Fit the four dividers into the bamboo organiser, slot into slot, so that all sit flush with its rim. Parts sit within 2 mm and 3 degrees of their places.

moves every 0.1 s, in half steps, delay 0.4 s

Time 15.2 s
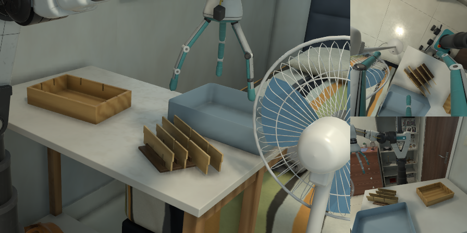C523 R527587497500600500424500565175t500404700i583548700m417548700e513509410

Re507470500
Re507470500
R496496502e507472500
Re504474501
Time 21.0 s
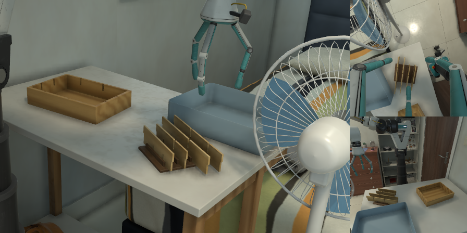C523 R526592512499600500402499481102t500444700i550529700m450529700e524480433

R496512538500432500500t500512500i489494500m511494500
R496512538500432500500t500513500i489494500m511494500
R496514538501432498500t500513500i489494500m511494500
R496514538501432498500t500511500i489494500m511494500
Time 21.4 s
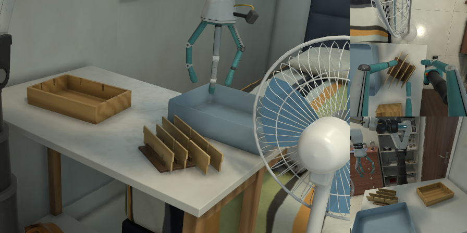C523 R527594518500600500416500446072t500459700i537521700m463521700e528488437

R496514538501432498500t500506500i495497500m505497500
R496516538500432500500t500503500i495497500m505497500
R497516537500432500500t500504499i495497499m505497499
R497516537500432500500t500508498i490494497m510494497
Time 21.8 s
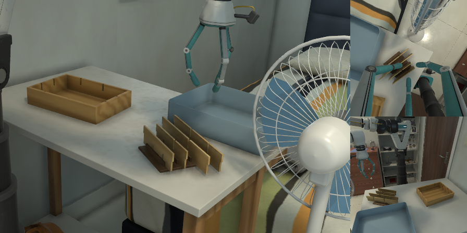C523 R527596525500600500442500418039t500476700i523514700m477514700e532498441

R496516536501432498500t500499500i499499500m501499500
R496518536501432498500t500497501
R496520536500432500500
R497520534500432500500t500499500
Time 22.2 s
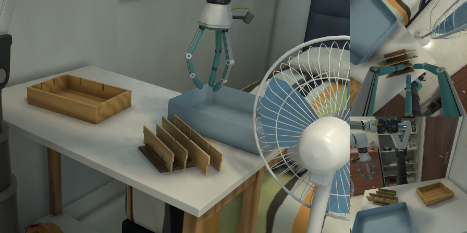C523 R527599531500600500477500403024t500483699i516509699m484509699e535510445

R498520535500432500500
R497520534501432498500
R496522531501432498500
R496522531501432498500
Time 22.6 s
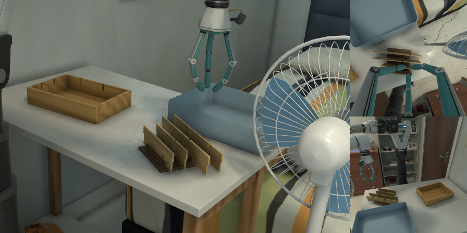C523 R526603537500600500515500401024t500481700i516509700m484509700e536521450

R496524531501432498500
R496526531500432500500
R497526529500432500500
R497528527500432500500
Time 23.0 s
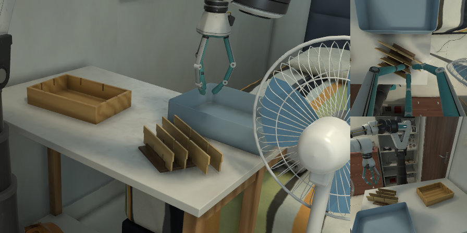C523 R527606542500600500551500414024t500481699i516509700m484509700e536529455

R498530525501432498500
R496530524501432498500
R497530522501432498500
R497532519500432500500
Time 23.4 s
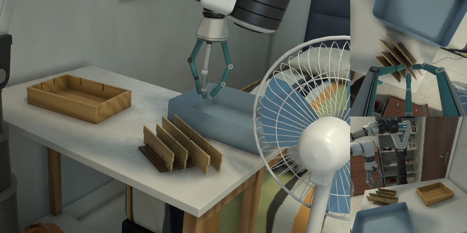C523 R527611547500600500580500439024t500481699i516509700m484509700e536536459

R498534518500432500500
R497536515500432500500
R497536512501432498500
R498536511501434498500
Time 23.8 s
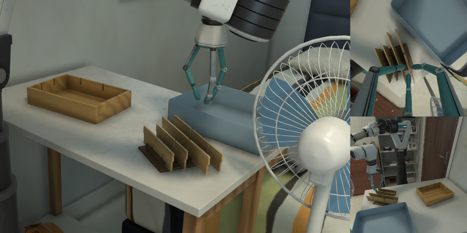C523 R527616551500600500596500473024t500481699i516509700m484509700e535540463

R498534506501438498500
R497532505500442500500
R496524502500454500500
R497518501500466500500
